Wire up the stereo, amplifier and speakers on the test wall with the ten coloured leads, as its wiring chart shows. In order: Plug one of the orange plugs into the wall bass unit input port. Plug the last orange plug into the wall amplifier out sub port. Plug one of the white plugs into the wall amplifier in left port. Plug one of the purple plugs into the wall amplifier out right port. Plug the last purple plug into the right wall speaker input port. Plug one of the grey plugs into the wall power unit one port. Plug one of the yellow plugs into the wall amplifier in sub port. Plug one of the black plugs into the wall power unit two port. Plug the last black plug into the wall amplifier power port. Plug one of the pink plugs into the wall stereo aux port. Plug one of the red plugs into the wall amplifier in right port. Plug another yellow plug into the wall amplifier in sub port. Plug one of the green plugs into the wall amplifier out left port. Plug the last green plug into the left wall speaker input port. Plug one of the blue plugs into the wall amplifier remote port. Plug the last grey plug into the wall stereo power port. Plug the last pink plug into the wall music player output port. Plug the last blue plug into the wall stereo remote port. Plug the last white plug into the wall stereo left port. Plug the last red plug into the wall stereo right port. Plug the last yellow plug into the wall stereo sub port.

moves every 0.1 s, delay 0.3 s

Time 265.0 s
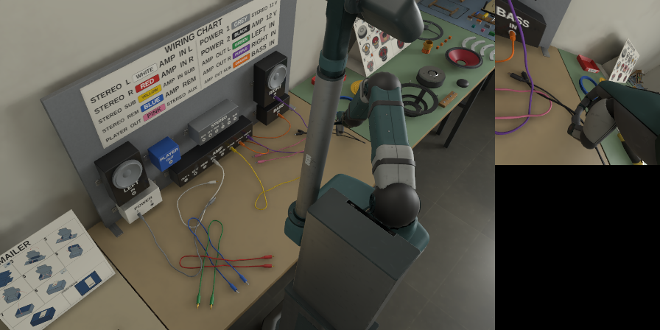C551 R595813555495600504513497599000t518537607i519551607m507544564e595690474

R506459498502506504500
R506464497503508506500
R506470496504510508500
R506482495505512509500
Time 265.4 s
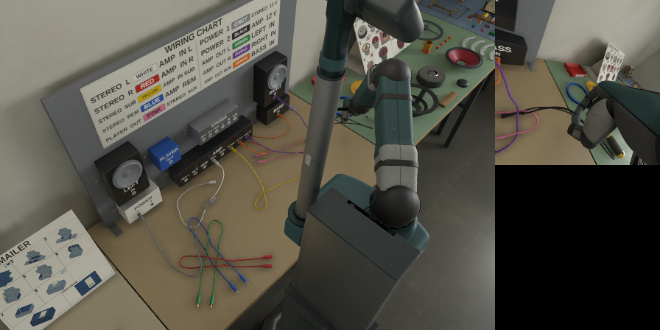C551 R597795555489599508522495597000t518537607i519551607m507545563e597675468

R507494494505512510500
R507500493506513510500
R507502493506513511500
R506502493506513511500
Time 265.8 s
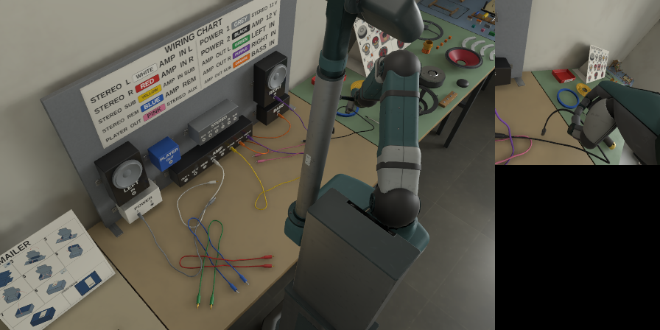C551 R600782553480597516537492592000t518537607i519551607m507545563e598665462

R506502493506512511500
R507503492507512511500
R507504492507512511500
R507507491507512512500
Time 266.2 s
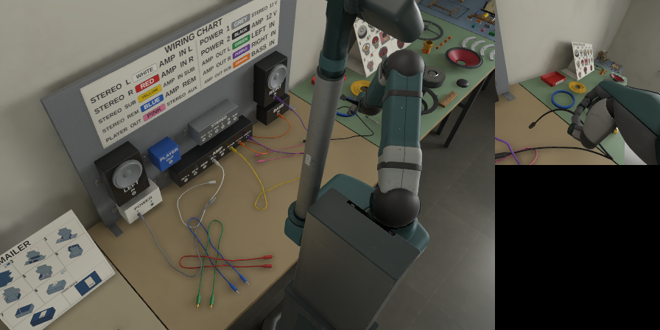C551 R602782551469590530556492583000t518537607i519551607m507545563e599664462

R508513489506511512500
R509525486505509509500
R510534484504508507500
R512537481503507505500
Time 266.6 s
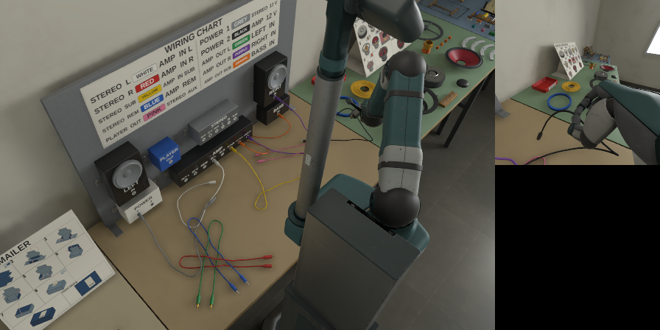C551 R605783548461580545571495570000t518537607i519551607m507545563e601666463

R513535479503506503500
R514532476502505502500
R516529473500505501500
R517527471500505500500
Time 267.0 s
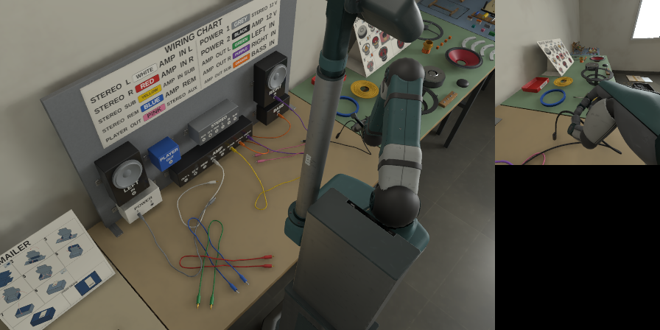C551 R609796541458572555580500561000t518537607i519551607m507545563e605676468

R517527471500505500500
R516529474500504500500
R515531476500504500500
R513530479500504500500
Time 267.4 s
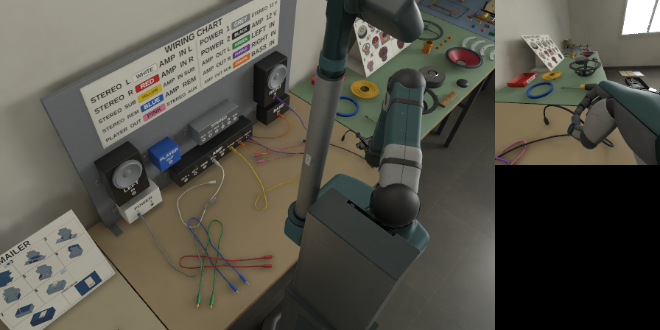C551 R615809530461571559584500554000t518537607i519551607m507545563e610687471

R511528482500503500500
R509525485500503500500
R508520488
R506515490500502500500
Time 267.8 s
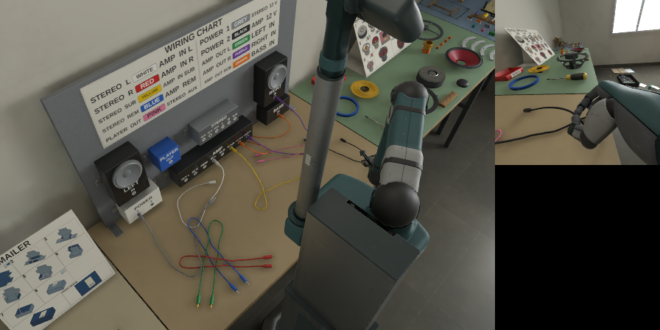C551 R621822520465571562587500549000t518537607i519551607m507545563e616699472

R504511493
R503506496t500503498i500500499m500500502
Rt500495500i499510500m500498507
Rt499489501i498517500m500499510
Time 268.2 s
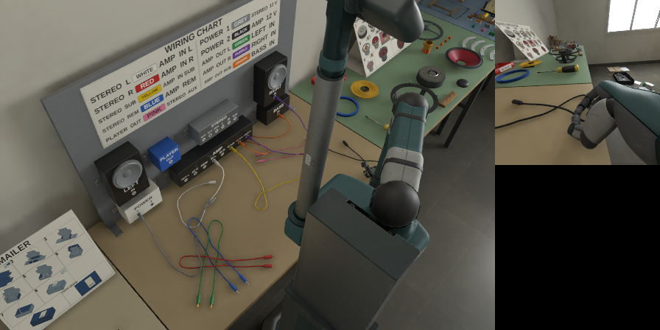C551 R624832514467571563589500546000t518537607i519551607m507545563e619709472

Rt499488500i498516500m500499508
Rm500500505
Ri500503500
Rt500499500
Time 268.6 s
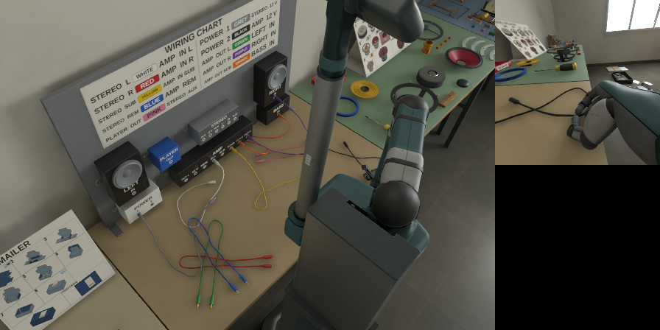C551 R625833513468571563589500545003t518533607i518560607m507543569e620710472

hold
R500498500
R500495500
R500489500
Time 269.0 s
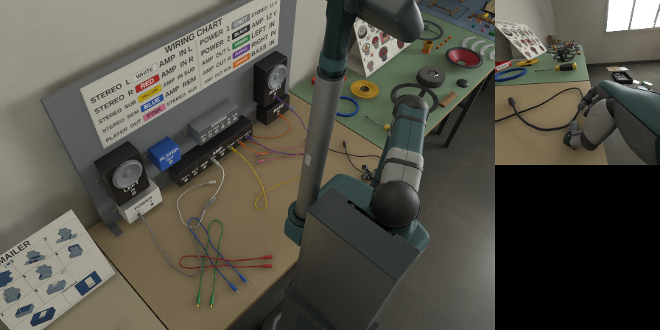C551 R625833513468571563589500545016t517525606i517569607m507543574e620710472

R500483500
R500476500
R500472500
R500481500
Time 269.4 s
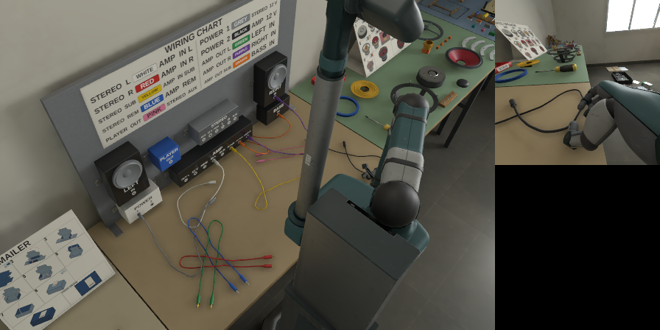C551 R625831513468571563589500545016t517525606i518569607m507543574e620708472

R500493501
hold
hold
R500491499t501504500i500496500
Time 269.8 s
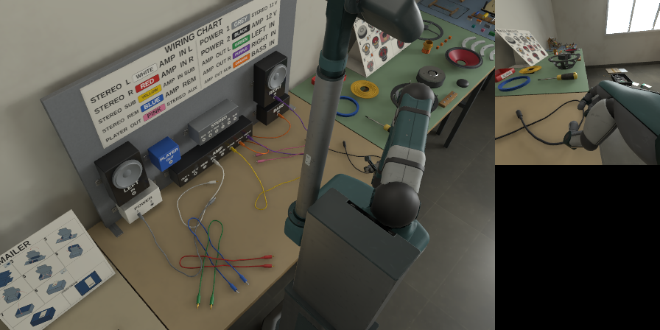C551 R625821513468571563589500545016t517525606i518569607m507543574e620698471

R500481499t500502499i500498499
R500478500t500503500i500497500
R500479500t500501500i500499500
R500487500t500501500i500499501
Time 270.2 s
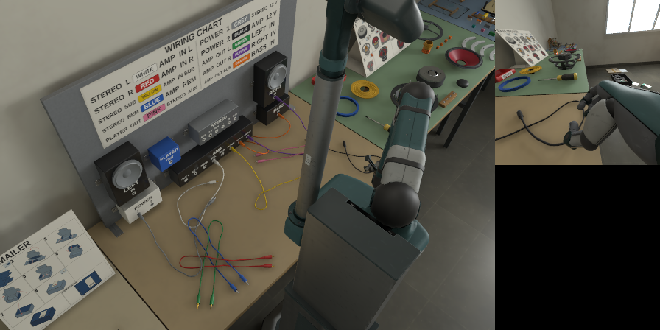C551 R625819513468571563589500545015t517526606i518568607m507543574e619696471

Ri500498500
Rt500499500i500500501
Rt500500501
B499500500
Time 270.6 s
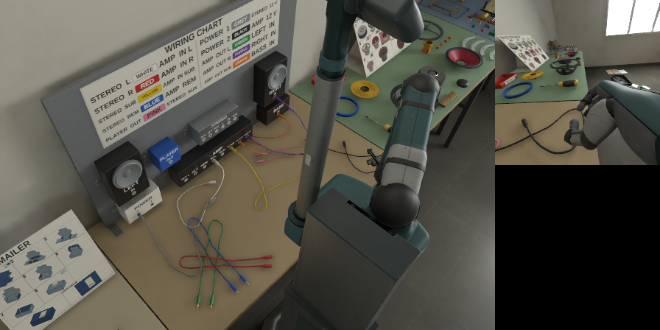C551 R625811513468571563589500545011t517528606i518566607m507543574e619688469

Rt500501500 B492500500
B478500501
B463500502
B452500503
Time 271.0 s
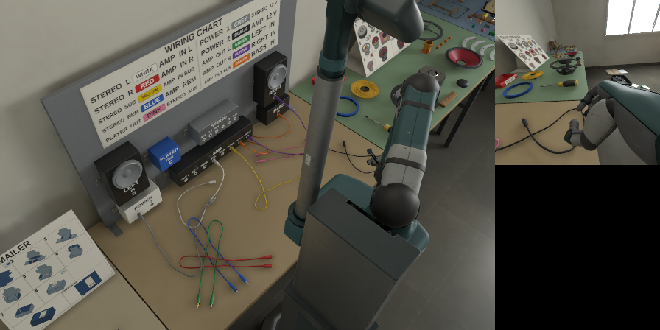C551 R625811513468571563589500545011t517528607i518565608m507543574e619688469

B446500503
R500500500500500500500 B446500503
B452500503
B462500503
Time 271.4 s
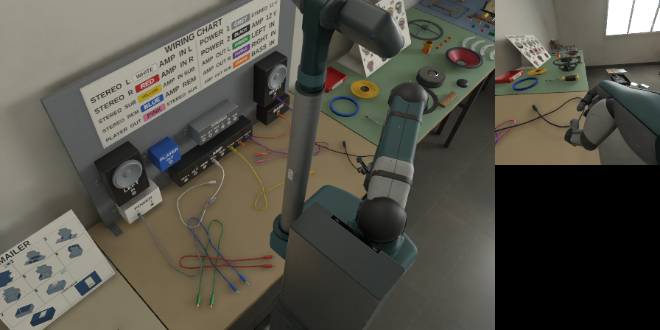C551 R612811501468571563589500546010t517529606i518565608m507543574e608688459

B476500501
B492500502
B500500511
B501500526
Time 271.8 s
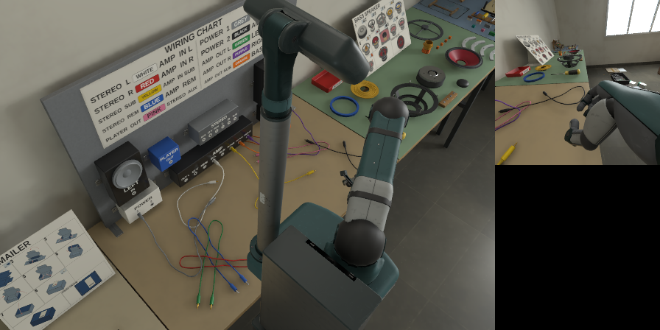C551 R597811488467571563589500546010t517529606i518565608m507543574e592688444

B500500542
B500500555
R499500500 B500500564
B500500568
